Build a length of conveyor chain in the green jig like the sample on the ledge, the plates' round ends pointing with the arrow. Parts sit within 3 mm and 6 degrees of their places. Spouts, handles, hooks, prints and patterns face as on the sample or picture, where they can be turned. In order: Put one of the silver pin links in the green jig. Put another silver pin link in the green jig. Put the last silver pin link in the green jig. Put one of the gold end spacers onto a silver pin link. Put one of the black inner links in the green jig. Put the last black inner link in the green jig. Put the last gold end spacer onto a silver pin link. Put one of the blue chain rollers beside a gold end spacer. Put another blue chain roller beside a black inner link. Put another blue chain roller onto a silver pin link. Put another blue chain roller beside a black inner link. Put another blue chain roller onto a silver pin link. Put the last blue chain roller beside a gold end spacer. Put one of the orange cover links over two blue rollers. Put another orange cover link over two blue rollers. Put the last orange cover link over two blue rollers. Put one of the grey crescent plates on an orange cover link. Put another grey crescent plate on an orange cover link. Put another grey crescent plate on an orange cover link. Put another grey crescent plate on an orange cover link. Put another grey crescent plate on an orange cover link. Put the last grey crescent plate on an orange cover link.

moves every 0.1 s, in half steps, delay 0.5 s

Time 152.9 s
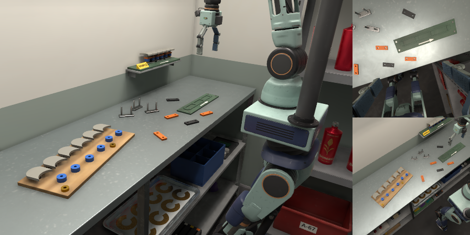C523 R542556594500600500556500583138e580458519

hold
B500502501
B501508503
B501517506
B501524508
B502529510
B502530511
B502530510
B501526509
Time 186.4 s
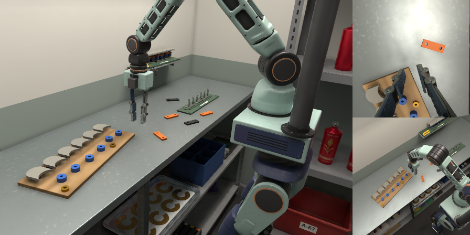C523 R470610515500600500591500459031e524478482

R487530481
R495520493
R500510500
R500504503
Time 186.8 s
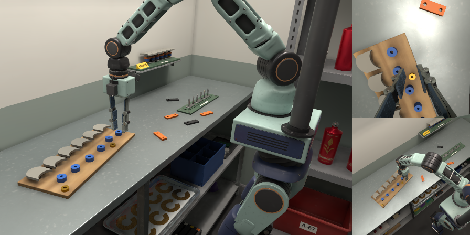C523 R456610494501600501592500461031e520483471

hold
hold
R500506500
R501516498
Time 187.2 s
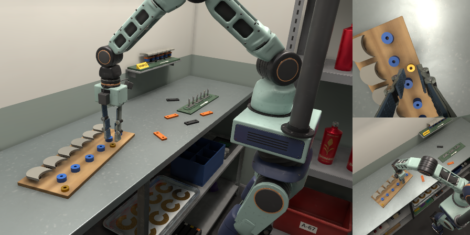C523 R452616488501600500592500461031e516488468

R501522498
R500522500
R500518500
R498512499
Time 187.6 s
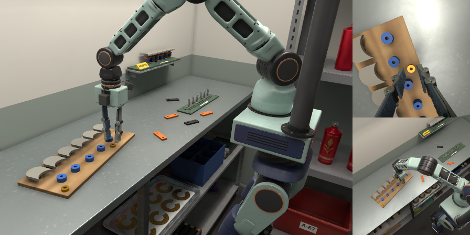C523 R452616488500600500592500461031e516489468

hold
hold
R500500500499500502479
hold
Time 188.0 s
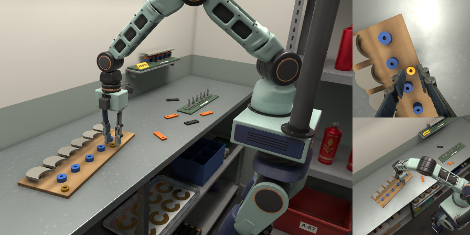C523 R452620488500600500592500461031e515490468

R502500501500500500500
hold
R500500500
hold
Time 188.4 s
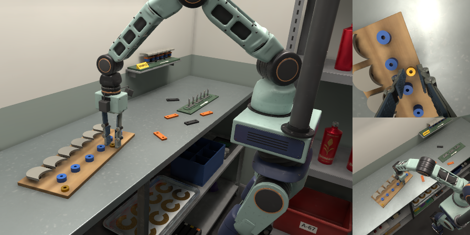C523 R452622488500600500592500461031e514491469

hold
hold
R500482500
R503462503
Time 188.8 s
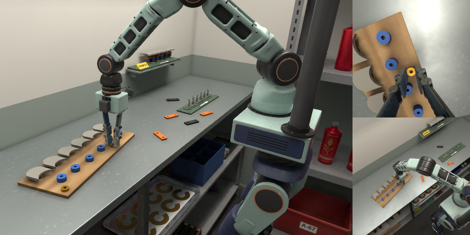C523 R452622488500600500592500461020e514491469

R510436513
R521422528
R536434556
R553460580
R563482599500502500500
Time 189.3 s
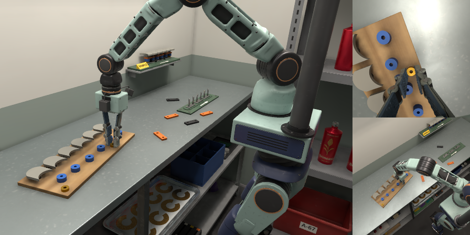C523 R452619488500600500592500461020e516489469

R569494607501504498500
R574500611e517486545
R570502610501502498500
R571502609500504500500
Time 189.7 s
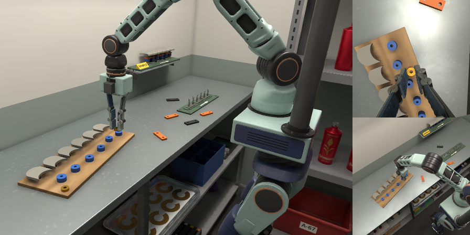C523 R456606494499600500592501461020e522481471

R573500610
R571498609501502498500
R571500611501504498500
R570500610
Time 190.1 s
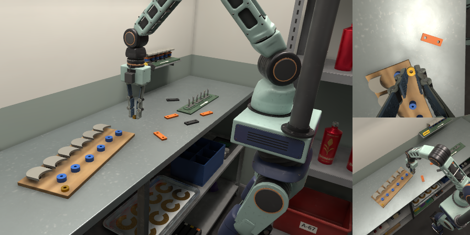C523 R471604517500600500591500459020e528475482

R570500610500502500500
R571500609501502498500
R573500610501504498500
R571500609
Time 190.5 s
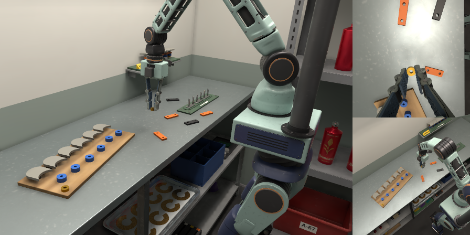C523 R486604541500600500590500457020e532474494

R570500610502504501500
R571500611
R571500611501504498500
R571498611
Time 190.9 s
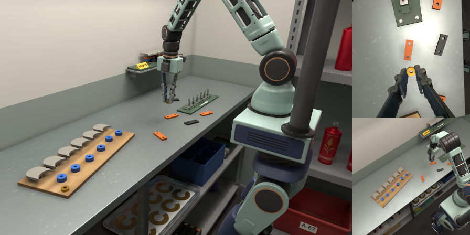C523 R501604566500600499590500455020e535475508

R570500610503502500500
R571500609502504501500
R571500609
R570500610503502500500
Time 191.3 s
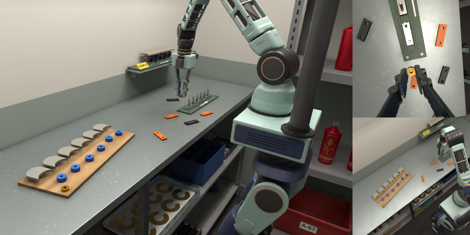C523 R517604590500600499588500453020e538480523

R570498610503502500500
R568498603
R561502592503502500500
R545512571
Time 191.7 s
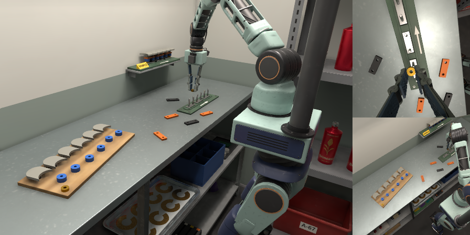C523 R532604614500600499587499451020e544490539

R529520550
R514522527
R504518511
hold
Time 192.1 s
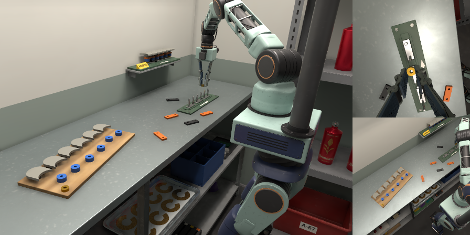C523 R547604638500600499587499450020e553505555

hold
R500500500
hold
hold
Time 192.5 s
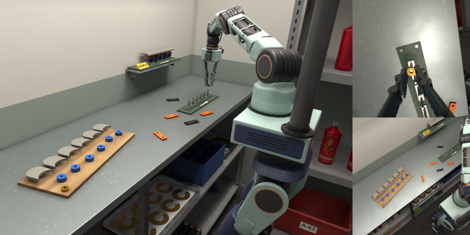C523 R554608649500600499586499449020e560518563

R500504497
R498508496499498502500
R497510497
R498510499
R498510499
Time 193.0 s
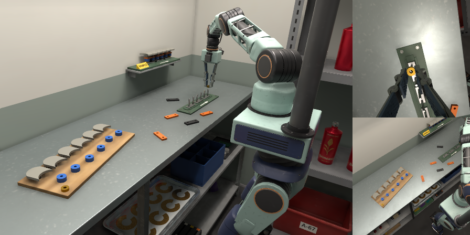C523 R554609649500600500586500449020e560519563

R500510497
hold
hold
R500502500
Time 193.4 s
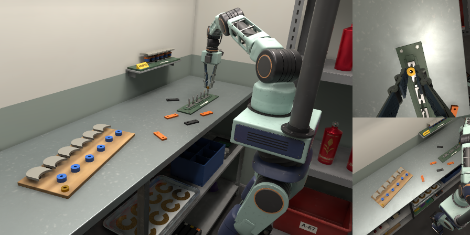C523 R554610649500600500587500450020e560519564

R500496500
R500494500
hold
R500502500
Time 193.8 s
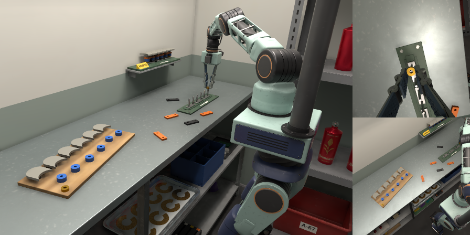C523 R554611649500600500587500450019e560519564

R500508500
R500510500
R498510499
hold
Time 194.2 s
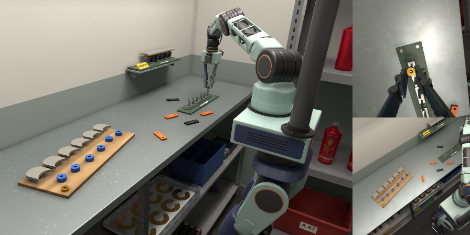C523 R554610649500600500587500450019e560519564

hold
R500502500
R501496498
R500494497
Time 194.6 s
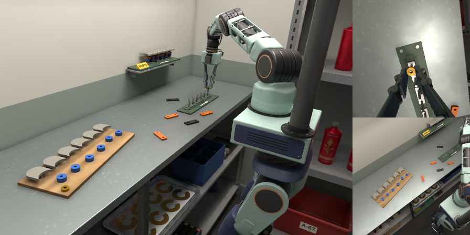C523 R554611649500600500587500450020e560519564

R500494497
R500502500500502500500
R500508500
R500510500
R500508500
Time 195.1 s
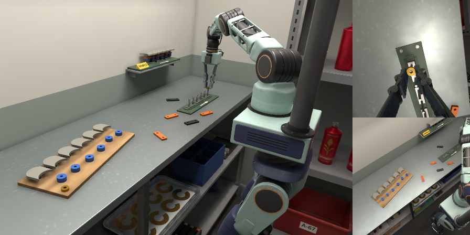C523 R554611649500600499587500450019e560519564

hold
R500502500
hold
hold
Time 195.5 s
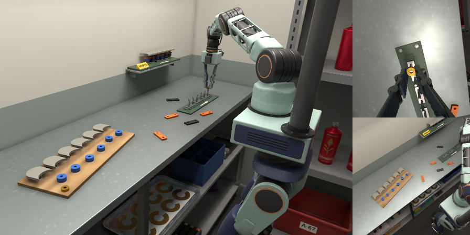C523 R554611648500600499586500449019e560519563

R500512500
R500524500
R500534500
R500538500
R500532500
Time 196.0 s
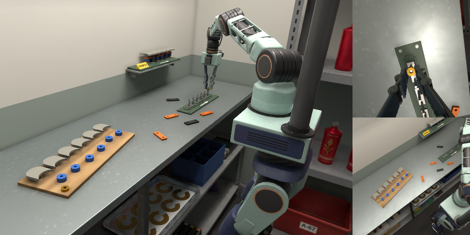C523 R554612648500600500586500449019e560519564

R500522500
hold
R500502500500500500510
hold
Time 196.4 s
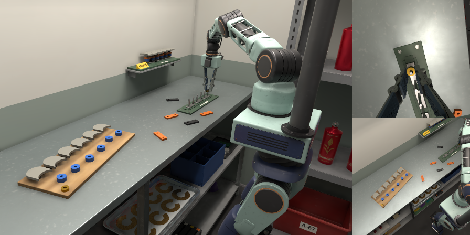C523 R554616648500600499586500449019e560521564

hold
hold
hold
hold
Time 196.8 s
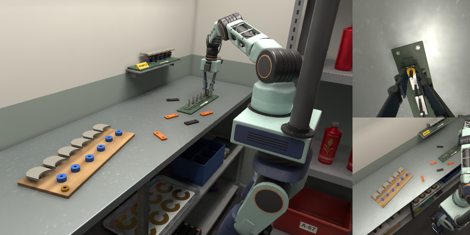C523 R554621648500600500586500449020e560524565

R500486500
R500468500500500500507
R497450500
R493444496500504500500
R468456489500512500500
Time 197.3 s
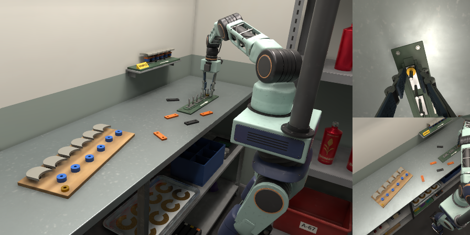C523 R554621648500600499586500449030e560524565

R443478478499520502500
R418494471499532502500
R406500466497540503500
R400500464497544503500
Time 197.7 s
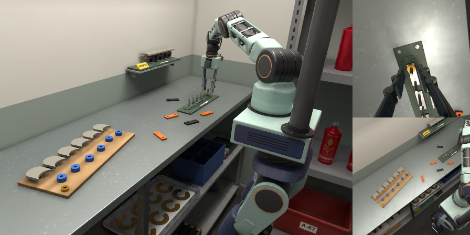C523 R554615648500600499586500449037e560521564

R402500465499546502500
R400500467497544503500e445506472
R402500468497544503500
R415510471497538503500
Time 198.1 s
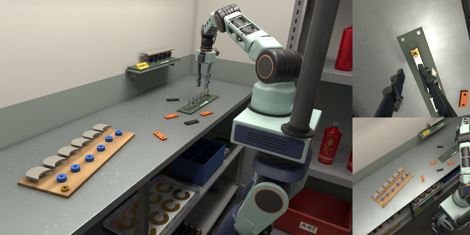C523 R542609644499600500577501437037e554515560

R431518477499530502500
R460536485499520502500
R481546495499510502500
R496538499499504502500
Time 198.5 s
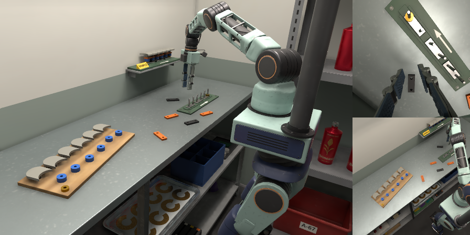C523 R521609636497600499552501415037e542515554

R500522500
R502510501
hold
R500500500
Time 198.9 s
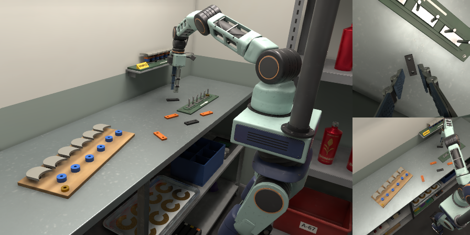C523 R506615630495600499530500405037e535520551

hold
hold
hold
R500510500
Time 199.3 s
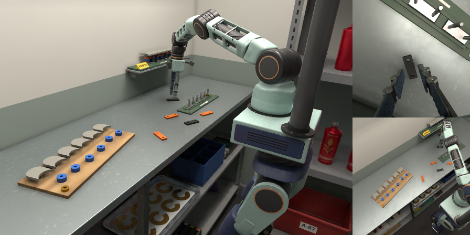C523 R505619631495600498529500404037e535522552

R499518502
R499524502
R500524503
R499518502
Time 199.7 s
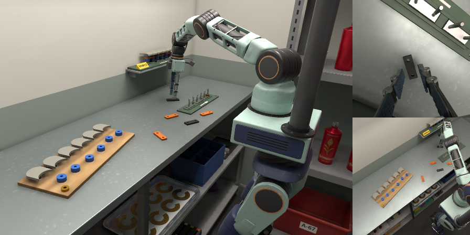C523 R505619631495600498529500404037e535522552

R499512502
R500506500
hold
hold
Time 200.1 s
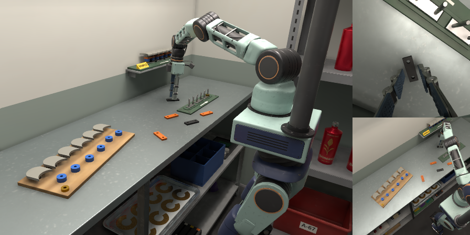C523 R505623631495600498529500404037e535524552

hold
R500500500500498500475
hold
hold
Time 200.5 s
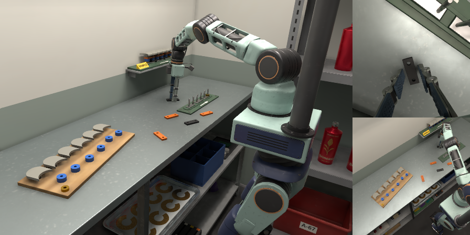C523 R505625631495600498529500404037e535526553

hold
hold
hold
hold
hold
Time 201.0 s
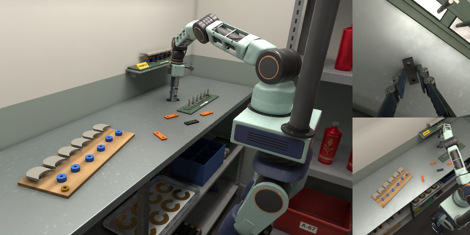C523 R505625631495600498530500405024e535526553

R500484500
R500462500500496500500
R508434499501484498500
R523418501501472498500
R548424501500460500500
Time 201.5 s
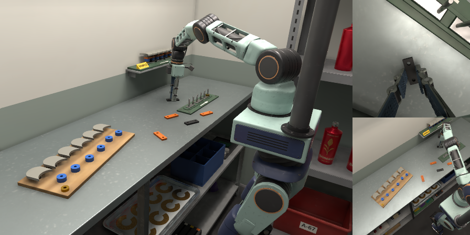C523 R505625631495600498530500405023e535526553

R577444504498454499500
R596470507498450499500
R603490508498450499500
R604500506498450499500
